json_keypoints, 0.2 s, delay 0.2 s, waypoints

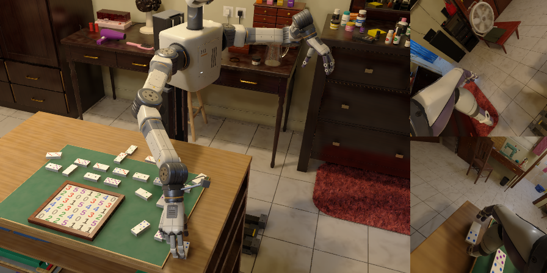R 597 -754 854, 17 7 -98, 47 -88 2, 74, tips 15 2 124, 24 91 126, 6 91 125, -9 40 66, -21 39 60. L 569 214 1110, 0 0 -100, -100 0 0, 96, tips 15 12 123, 21 -106 124, 4 -106 125, -13 -107 122, -28 -104 102. Base. Camera 1151 -1399 1814, -50 67 -55, 80 60 2
{"right": {"points": [576.9, -761.7, 971.6, 575.6, -712.0, 852.8, 619.4, -795.0, 854.6], "thumb": [15.2, 2.1, 124.3], "index": [23.9, 91.1, 125.6], "middle": [6.0, 90.9, 125.3], "ring": [-9.4, 39.8, 65.7], "little": [-21.0, 38.6, 59.7]}, "left": {"points": [569.2, 214.2, 1230.0, 511.2, 214.1, 1110.0, 627.2, 214.1, 1109.9], "thumb": [15.0, 12.0, 123.1], "index": [21.1, -105.6, 124.2], "middle": [4.0, -106.2, 125.3], "ring": [-12.6, -106.9, 121.5], "little": [-28.1, -104.4, 102.2]}, "base": [0.0, 0.0, 0.000]}

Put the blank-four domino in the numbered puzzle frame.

{"right": {"points": [581.5, -762.6, 957.1, 582.4, -717.4, 838.3, 621.5, -791.7, 840.0], "thumb": [15.2, 7.1, 124.3], "index": [23.9, 87.1, 125.6], "middle": [6.0, 85.9, 125.3], "ring": [-9.5, 39.9, 65.6], "little": [-20.7, 38.6, 59.5]}, "left": {"points": [569.2, 214.1, 1230.0, 511.3, 214.1, 1110.0, 627.3, 214.1, 1110.1]}, "base": [-0.1, 0.1, 0.001]}
